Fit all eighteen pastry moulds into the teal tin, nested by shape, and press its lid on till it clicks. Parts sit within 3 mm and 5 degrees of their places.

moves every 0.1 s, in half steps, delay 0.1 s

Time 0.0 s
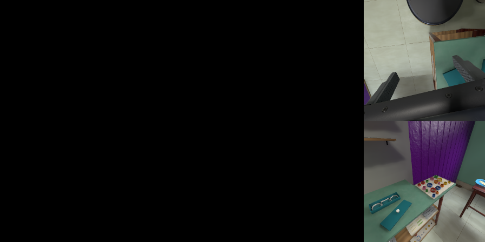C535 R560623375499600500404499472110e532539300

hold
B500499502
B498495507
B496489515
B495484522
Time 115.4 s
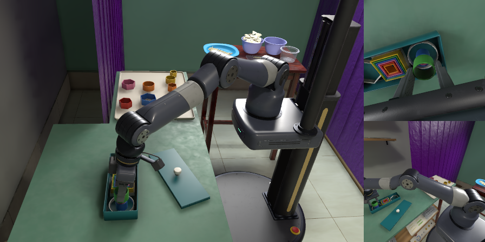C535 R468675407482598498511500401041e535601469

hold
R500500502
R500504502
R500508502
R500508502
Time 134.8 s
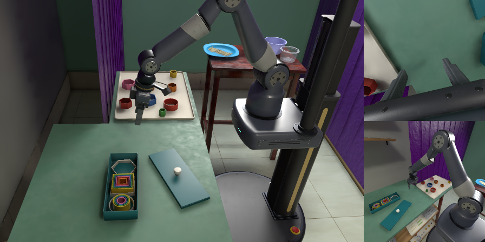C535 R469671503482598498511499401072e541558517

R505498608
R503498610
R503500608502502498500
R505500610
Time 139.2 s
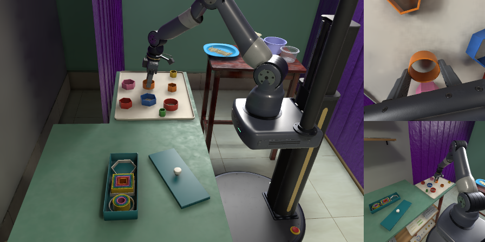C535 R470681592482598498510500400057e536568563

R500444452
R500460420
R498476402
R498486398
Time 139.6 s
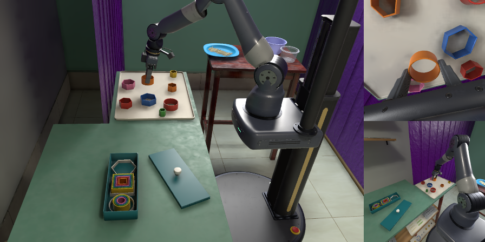C535 R470670579482598499510500400057e541561556

R497494394
R500498396
R499498394
R498498396
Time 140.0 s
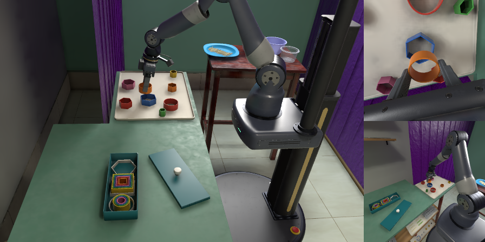C535 R470669556482598499510501400057e542557544

R498500398
R498498396
R500498396
R500498396
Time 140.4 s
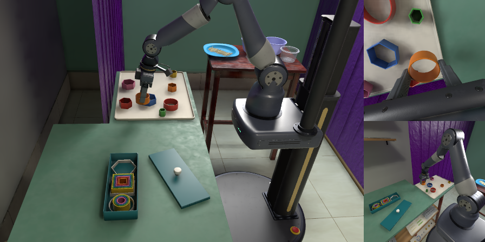C535 R469669532482598499509501400057e543556534

R500500396
R498500396498498500500
R498498396
R498498396
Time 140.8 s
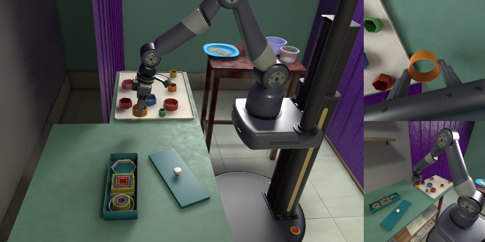C535 R469669509482598499510500401057e542556523

R498498398
R498498398
R500498396
R500498396
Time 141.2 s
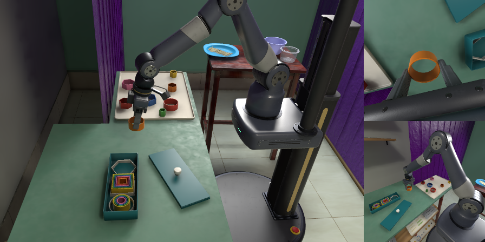C535 R468669486482598499510500401057e541559512

R497500394
R498500398
R498498396
R498498400
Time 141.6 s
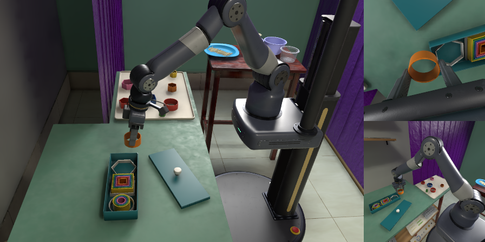C535 R468669462483598499510500401057e540565500

R500498396
R500498398
R498500398
R498502398
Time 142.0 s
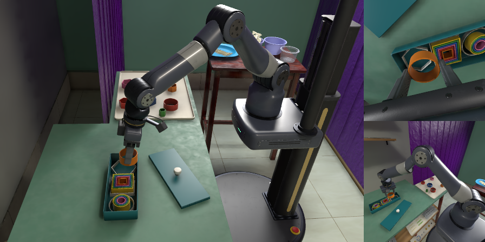C535 R468669442483598499510500401057e538573488

R498504398498500502500
R500510400
R501516414
R498520430
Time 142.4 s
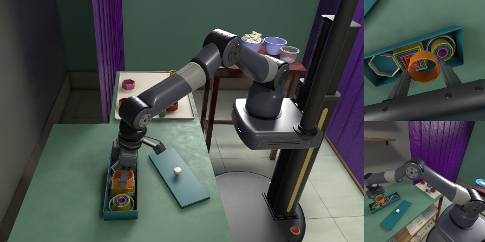C535 R468671416482598499510500401057e537588476

R498516452
R502512474
R501504490
hold
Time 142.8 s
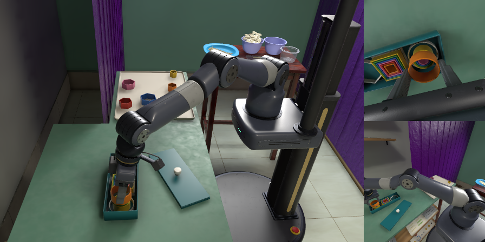C535 R468675407482598498510500401057e535601469

hold
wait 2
R502498504
R500496506
R500496504
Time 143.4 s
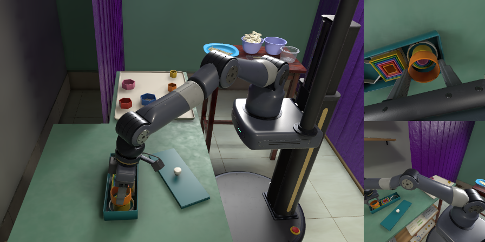C535 R468675407482598498510500401057e535601469

hold
hold
R502500502
R500504502
R500508502
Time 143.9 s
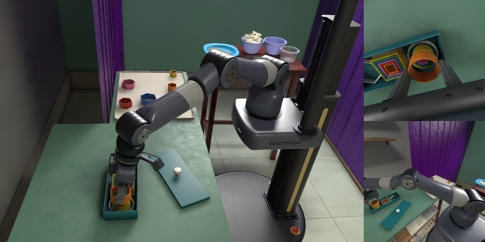C535 R467675407482598498510500401057e535601469

R502508502
R502508502
R502508502
R502508502
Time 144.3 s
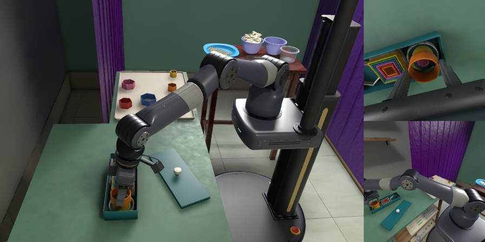C535 R467677407482598498510500401057e535602468

R502506504
R500506504
R500506502
R502508502
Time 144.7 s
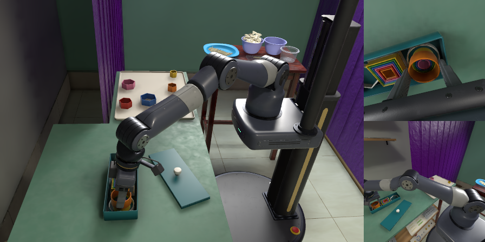C535 R467679407482598498510500401057e535603468

R502508502
R502508502
R502508502
R502508502
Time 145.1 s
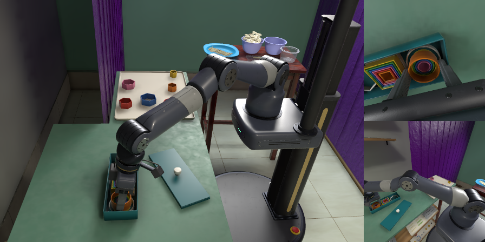C535 R467681407482598498510500401057e535604468

R500508502
R500508502
R502508502
R502504502
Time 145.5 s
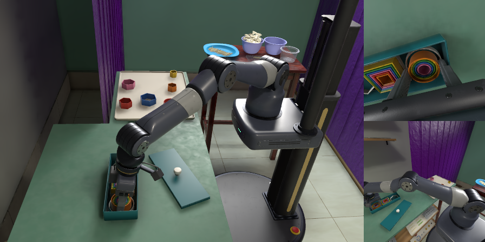C535 R467684407482598498510500401057e534605468

hold
hold
R502498502500498500510
R502498502500498500506
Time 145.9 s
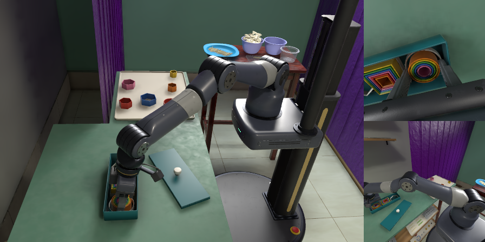C535 R467685407482598498511500401057e534606468

hold
hold
R500490502
R500478502
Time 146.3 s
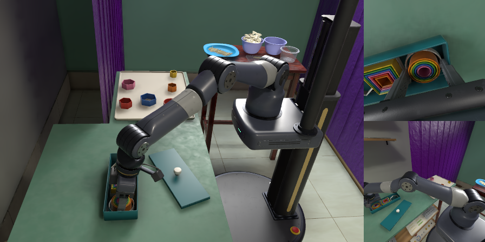C535 R467685407482598498511500401063e534606468

R502460502
R502442502
R505442518
R510460547
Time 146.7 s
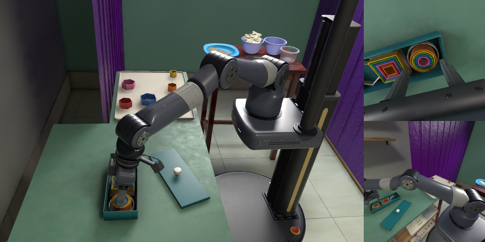C535 R467675407482598498511500401063e535602469

R518478575500502500517
R524486594
R526492604
R526496604
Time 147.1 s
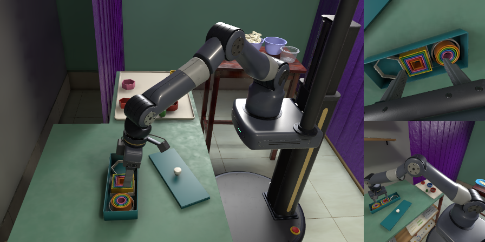C535 R471671425482598498510500401079e538583478

R527498606
R527498606502500498500
R527496606
R527498606500500498500
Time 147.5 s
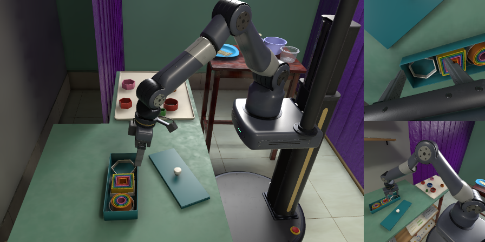C535 R476671448482598498510500401080e542568490

R527498606500500498500
R525498604
R527498608502500498500
R526498604
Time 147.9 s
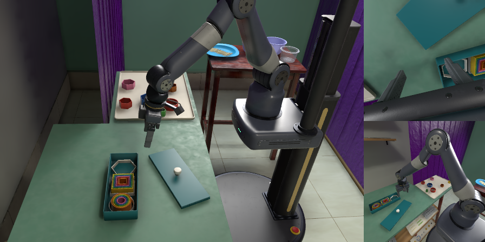C535 R481671471483599498511499401080e546559503

R525498606
R525498606500502498500
R526498604
R526498604502500498500
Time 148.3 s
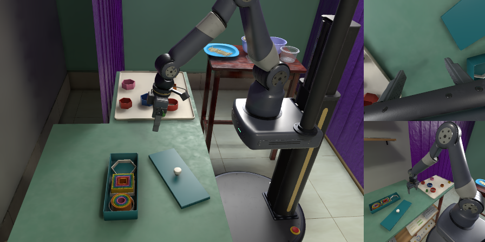C535 R486671494484599498510499400080e550553514

R525500604
R525500606
R527500606
R525498604
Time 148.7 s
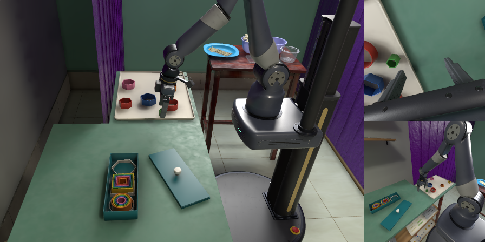C535 R492671517485599498510499401080e554549525

R525504604502502498500
R524512602
R522520595
R519526581
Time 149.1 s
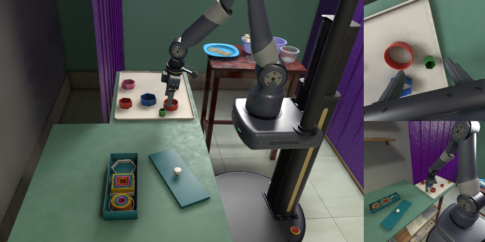C535 R497673540485599498510499400080e556548535

R515526561
R509520535
R505512518
hold
